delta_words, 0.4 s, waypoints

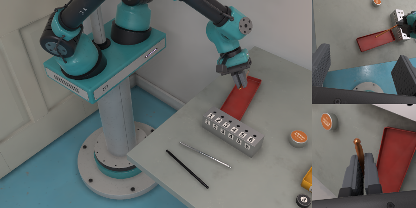R 255 790 872, 36 83 -42, -87 47 17, 7. L 326 593 1208, 30 61 -74, -85 -18 -50, 94. Camera 937, -2 71 70, 100 3 0

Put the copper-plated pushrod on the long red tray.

R left 3 down 62 away 21 tipaway 18 cw 11 close 7 L right 0
